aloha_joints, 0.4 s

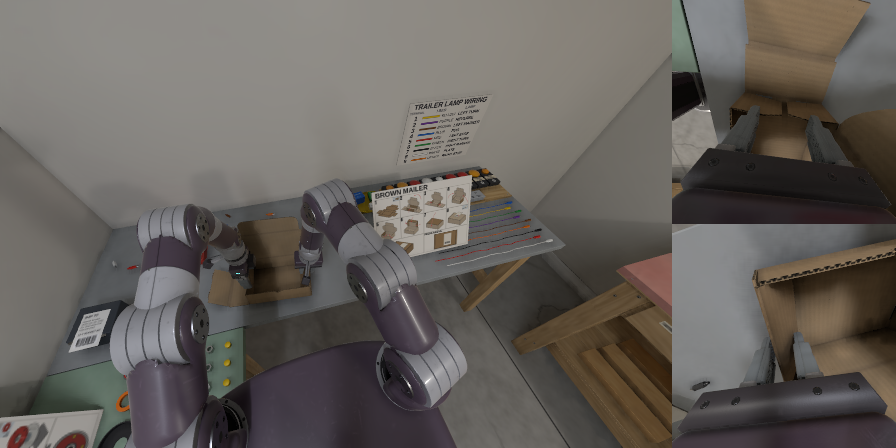R joints -16 55 13 95 40 5 -15, 490 -52 52, 20 11 -97, 13 98 14, 28. L joints -4 54 12 86 0 27 -95, 508 154 80, 2 0 -100, 99 -16 2, 66. Torso joints 836. Base. Camera 13 -22 849, 63 -19 -75, -29 -96 0
[-0.077, 0.948, 0.201, 1.501, -0.001, 0.476, -1.651, 0.70, -0.281, 0.958, 0.231, 1.659, 0.704, 0.084, -0.267, 0.30, 0.836, 0.000, 0.000, 0.000]

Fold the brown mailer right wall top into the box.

[-0.076, 0.974, 0.203, 1.483, 0.001, 0.474, -1.651, 0.72, -0.376, 1.063, 0.109, 1.789, 0.805, -0.235, -0.290, 0.27, 0.835, 0.000, 0.000, 0.000]
